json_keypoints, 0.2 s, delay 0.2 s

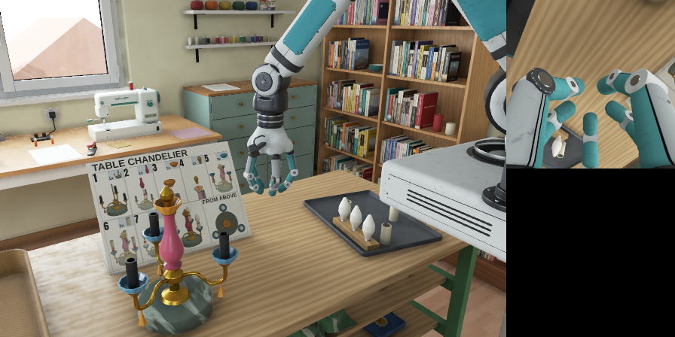R 449 272 250, 0 1 -100, 96 -27 0, 34, tips 0 -25 145, 24 -8 145, 15 21 145, -15 19 145, -25 -8 145. Base. Camera -332 748 628, 82 -46 -34, -49 -87 -1
{"arm": {"points": [449.0, 271.0, 370.2, 423.3, 279.3, 250.3, 474.8, 264.8, 250.2], "thumb": [0.0, -24.6, 145.3], "index": [24.1, -8.1, 144.9], "middle": [14.9, 20.7, 145.1], "ring": [-14.5, 19.4, 144.9], "little": [-24.6, -8.0, 145.0]}, "base": [0.0, 0.0, 0.000]}

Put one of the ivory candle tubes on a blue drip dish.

{"arm": {"points": [485.2, 180.0, 344.6, 456.1, 188.7, 224.7, 513.9, 173.1, 224.5], "thumb": [0.0, -27.4, 146.9], "index": [27.0, -9.1, 146.8], "middle": [16.4, 23.0, 146.7], "ring": [-16.9, 22.2, 146.7], "little": [-26.5, -8.3, 146.6]}, "base": [-0.1, -0.1, 0.000]}
